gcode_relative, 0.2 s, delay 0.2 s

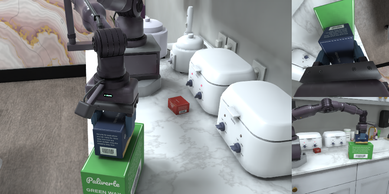R 545 -108 179, 0 0 -100, -37 -93 0, 58. Camera 1072 -139 535, -86 16 -48, 18 98 0

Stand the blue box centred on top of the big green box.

G91 G1 X-0.1 Y0.1 Z-2.2 A0.0 B0.0 C0.0 S88.4
